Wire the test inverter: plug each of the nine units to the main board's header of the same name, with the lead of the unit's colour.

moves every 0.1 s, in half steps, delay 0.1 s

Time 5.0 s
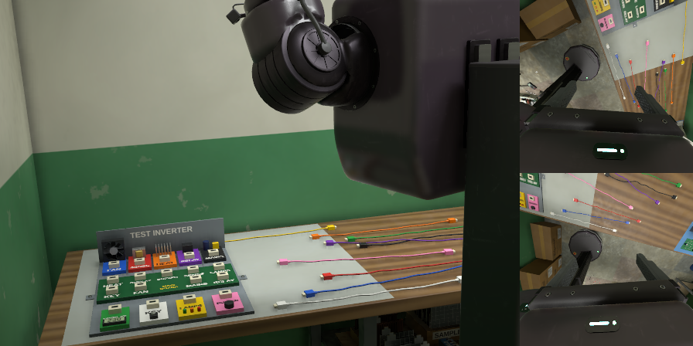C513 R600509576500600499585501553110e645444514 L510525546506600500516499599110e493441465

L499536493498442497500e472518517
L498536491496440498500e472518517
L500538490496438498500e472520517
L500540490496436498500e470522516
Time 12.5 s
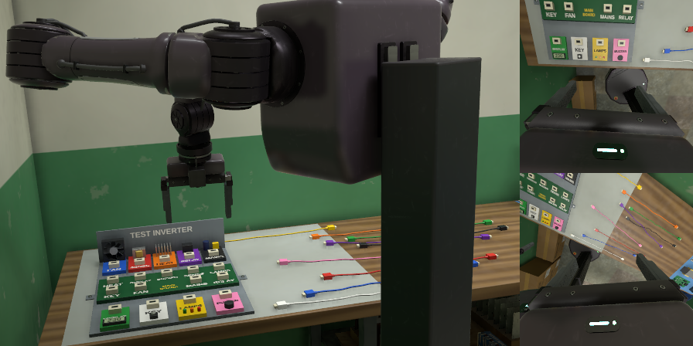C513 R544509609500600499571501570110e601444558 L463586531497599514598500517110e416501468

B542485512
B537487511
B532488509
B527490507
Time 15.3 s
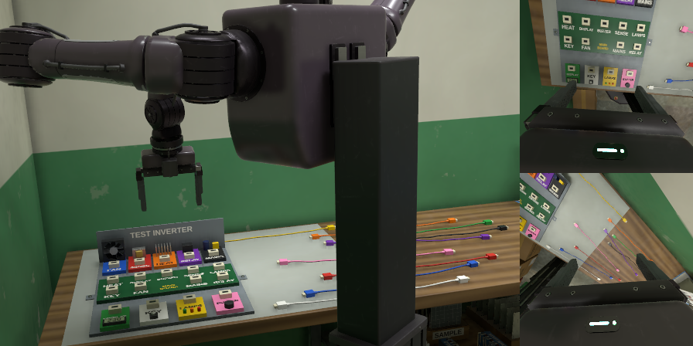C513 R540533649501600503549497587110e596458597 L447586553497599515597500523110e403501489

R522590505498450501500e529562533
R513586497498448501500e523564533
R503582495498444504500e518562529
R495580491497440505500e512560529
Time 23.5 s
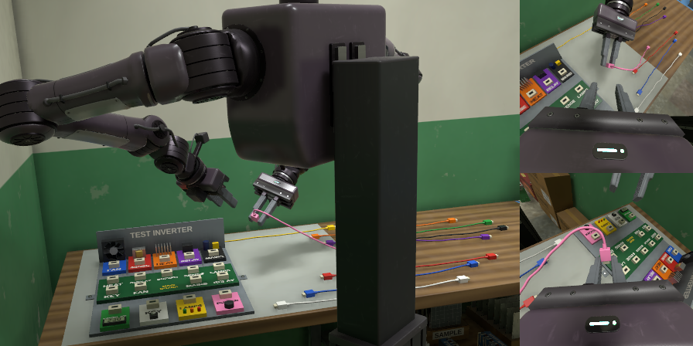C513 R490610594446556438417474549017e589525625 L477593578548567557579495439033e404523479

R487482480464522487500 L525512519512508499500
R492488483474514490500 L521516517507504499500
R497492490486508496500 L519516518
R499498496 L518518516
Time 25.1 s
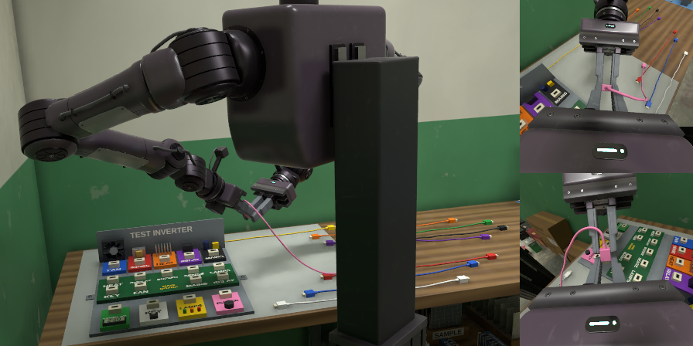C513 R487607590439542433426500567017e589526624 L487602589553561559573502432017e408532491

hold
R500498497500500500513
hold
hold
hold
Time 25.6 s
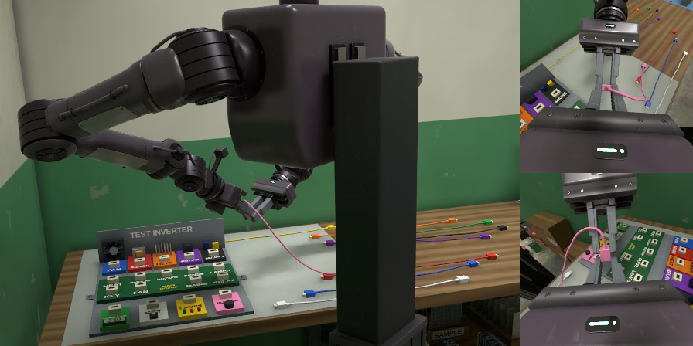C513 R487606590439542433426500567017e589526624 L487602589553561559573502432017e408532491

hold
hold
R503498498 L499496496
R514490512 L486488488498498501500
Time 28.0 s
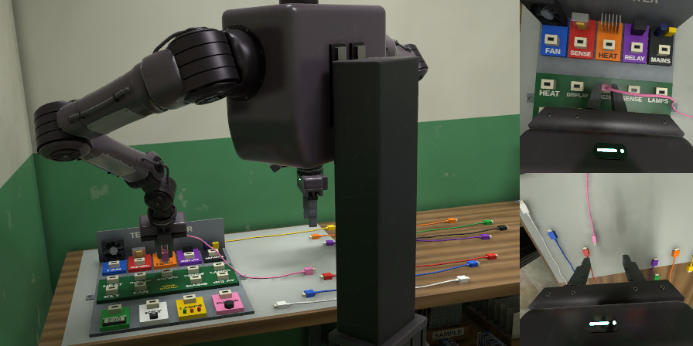C513 R527616605500600500488500599060e593519624 L432632594489588546598500522017e411534500

Le501496507
hold
hold
hold
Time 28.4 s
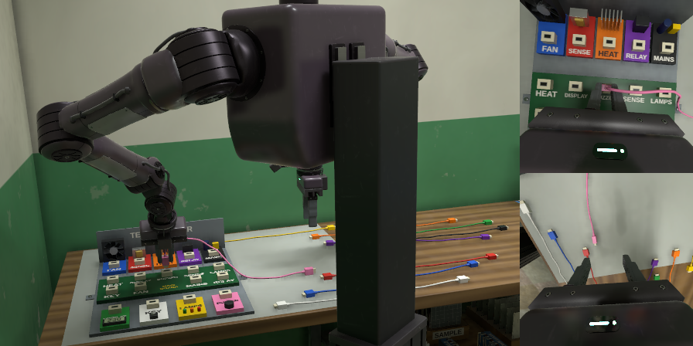C513 R527616605500600500488500599060e593519624 L432634594490588546598500522017e411534501

hold
R503514490500500500470 L502504496499500498500
R505530483 L502510496497498500500
R505544478500498500500 L503510498
R505554473500496500500 L502508499500500500500
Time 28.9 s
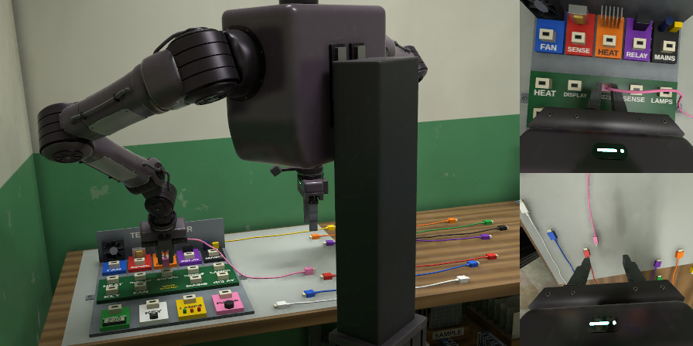C513 R527619603500600500488500599060e592520624 L432635594490589545598500522017e412535502

R503556472 L500510497
R505552473500498500500 L500512497
R504542479500498500500 L500516497
R502530486 L500520497
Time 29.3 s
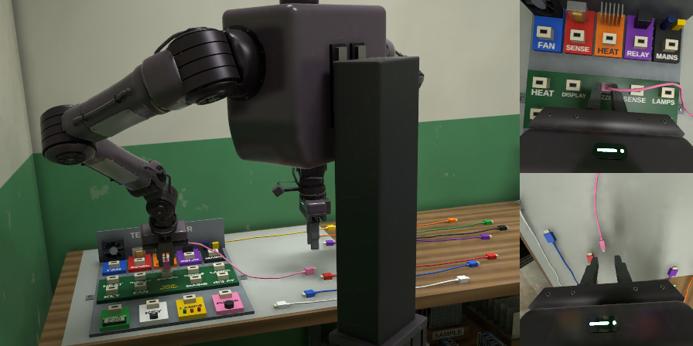C513 R528632598500600500486500599030e590527624 L433636594489589545597500522017e412536502

R501516494 L500526497
L500526497
hold
L500520497
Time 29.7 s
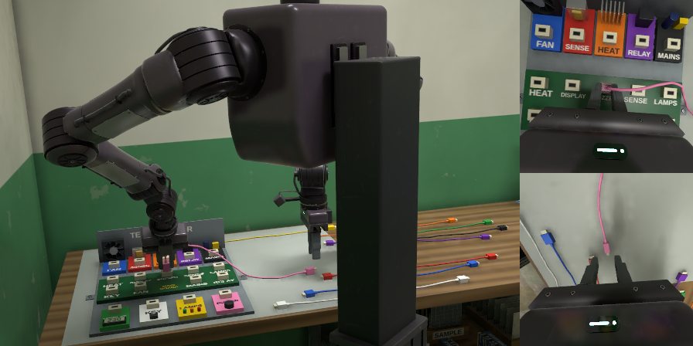C513 R529636596500600500486500599030e589529624 L432638594489588546597500522017e413537502

L500510497
L500502497
R500498497 L500500497
hold
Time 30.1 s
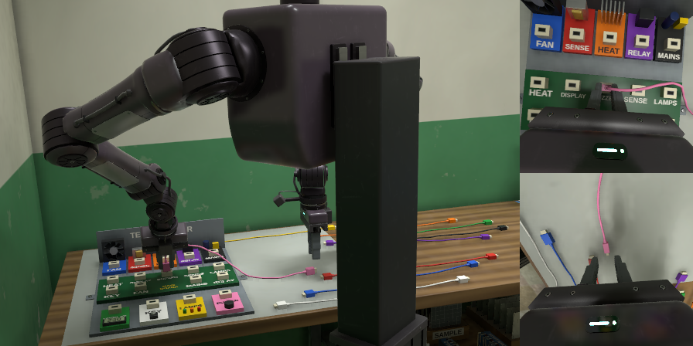C513 R528636596500600500486500599030e589529623 L432638594490589545597500522017e413537502

hold
hold
R502510499500492500500 L502498499500500500511
R503522500500484500500
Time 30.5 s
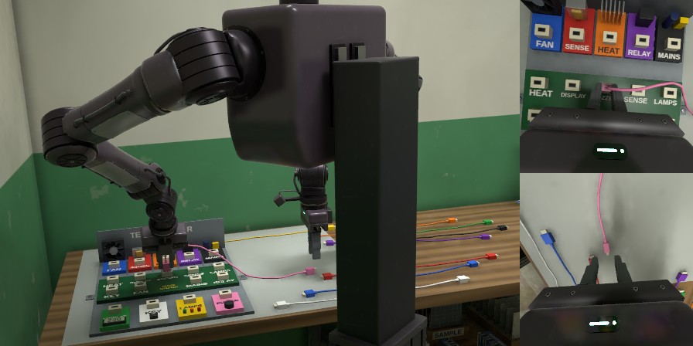C513 R529636596500600500486500599030e589529623 L432638594490589545597500522017e413537502

R504534499500484500500
R506540501501486502500
R504534499501490502500
R500526497
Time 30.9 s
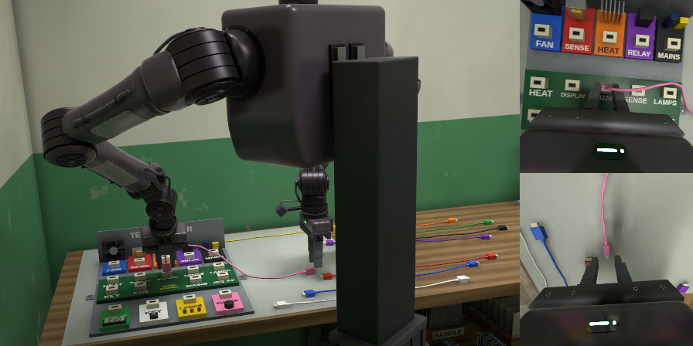C513 R529643597500600500474500597030e588532623 L433638594490589545597500522028e413537502

R500518497e484510502
R500510497502502499470
R499504498
R500502497500500500500
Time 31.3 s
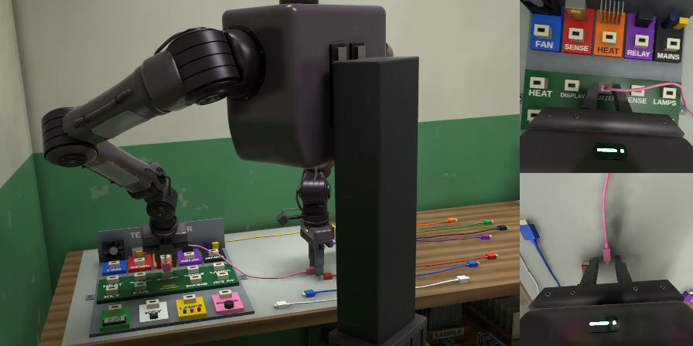C513 R529648597500600500473500596030e586534623 L433638594490589545597500522028e413537502

hold
hold
hold
R500494497 L501496494
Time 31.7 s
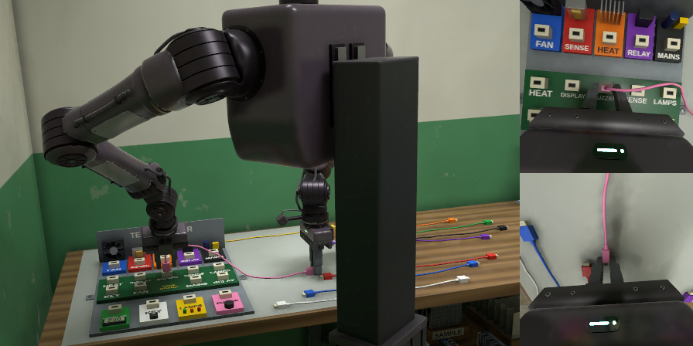C513 R529648596500600500473500596011e586534623 L433638594490589545597500522028e413537502

R499478498 L503480488
R496460498500500503500 L504458479500500500506
R483440495494498515500 L506438472e479466476
R469428494490496529500 L507422467e476456473
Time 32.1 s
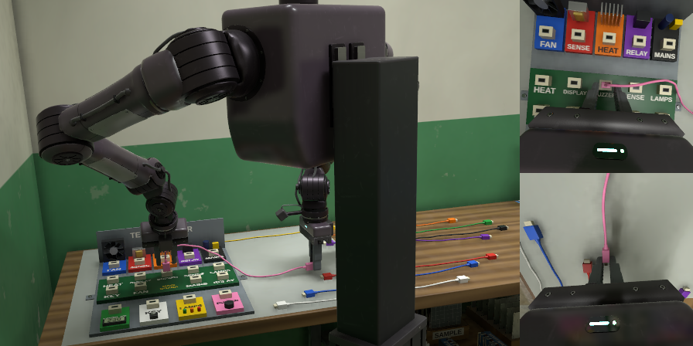C513 R529644597499600500473500596011e588531623 L433633592490589544597500522028e411535499

R455422492485496540500 L510412467e478458469
R444418491483496549500 L515410468500500497500e484464470
R431422490481496553500 L526412469504498492500e487468467
R421430491481496556500 L540416471506496488500e488470469
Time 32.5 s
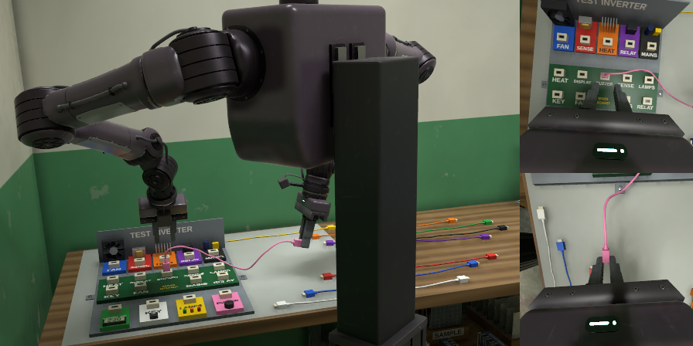C513 R520627595471595489470502595011e598515621 L435614585490589545597499522028e406526492

R411444491482496555500 L555422472506494482500e492478473
R407458492484496554500 L564428475508494478500e495484474
R411464491486496550500 L570430475509494475500e495486474
R423468492486498544500 L573432476509494475500e495490478
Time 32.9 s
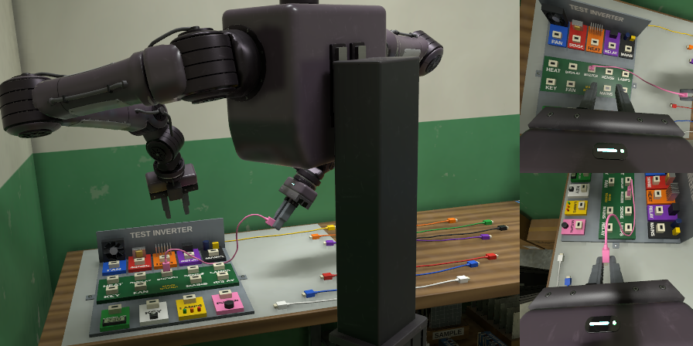C513 R500614594436573476466502594011e600512619 L447597579500587549596486526034e404520485

R439474494489498534500 L581448477509494475500e497500487
R458482495493498523500 L591466479509492473500e502512496
R478490495497500512500 L597488484509492473500e505526506
L596510493507494474500
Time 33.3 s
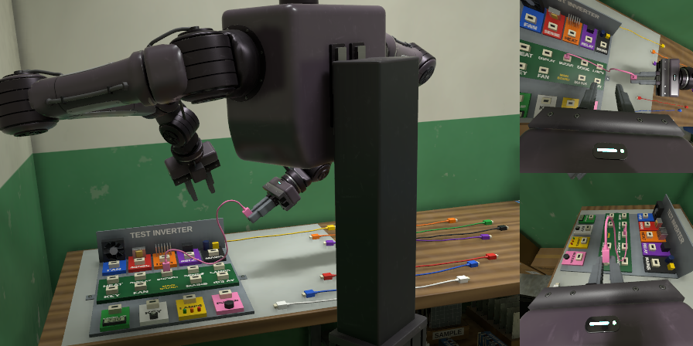C513 R486608593420552469464500593011e597519621 L465585574514582555589465530034e403520482

L583530511505496481500
L565544530504498486500
L539550543
L516546546
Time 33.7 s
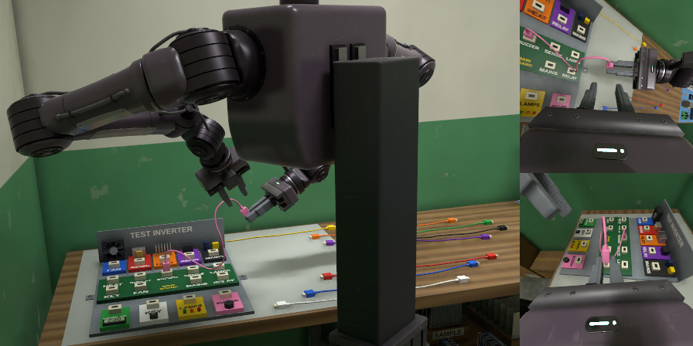C513 R486608593419550469464500593011e596520621 L483591577524577559581451531034e407531488

L503536543e514516534
L499524537e509506528
L496516534e509506524
L497514528e509508521
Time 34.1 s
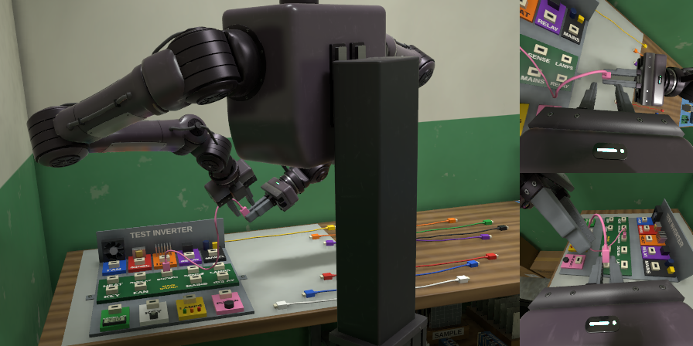C513 R486608593419550469464500593011e596520621 L485599588524577560581450531034e410536496

L498506517e503502513
hold
hold
L499498496
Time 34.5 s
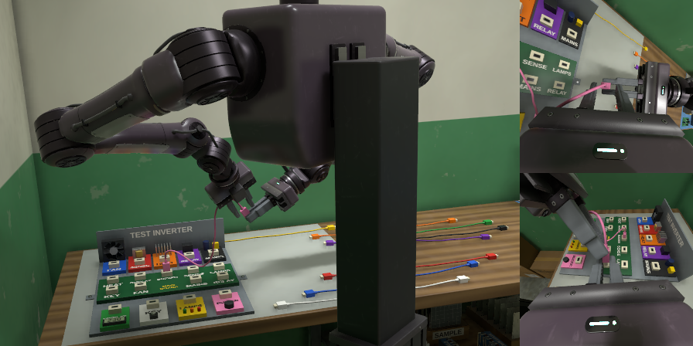C513 R486608593419550469464500593011e596520621 L485602592524577560581450531034e412536499

hold
hold
hold
hold
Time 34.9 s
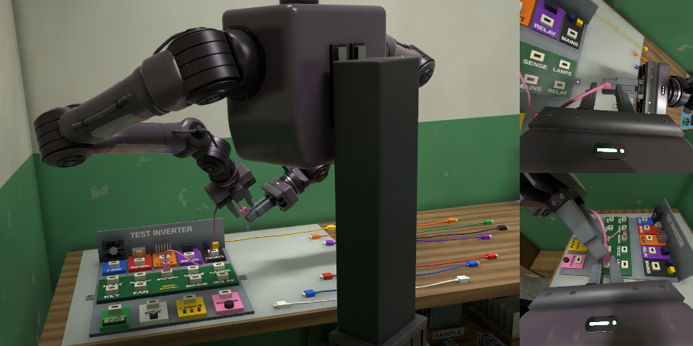C513 R486608593419550469464500593011e596520621 L485601592524577560581450531034e412536499

hold
L502502499499500496500
L501504502497500492500
L501506502497502492500
L502504503498502494466
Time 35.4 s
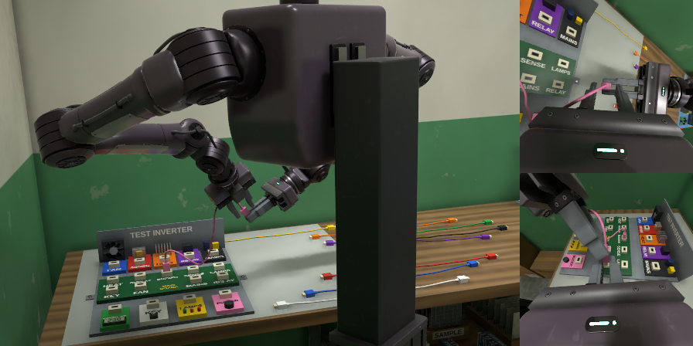C513 R486608593419550469464500593011e596520621 L485602592526577559580448531034e412537499

L501502502
hold
R500498497
hold
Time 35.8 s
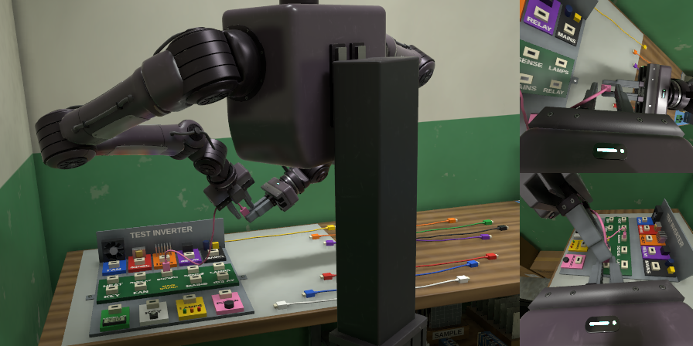C513 R486608593419550469464500593011e596520621 L485603593529577557579447531024e412537499

hold
R500498497500500500519
hold
hold
hold
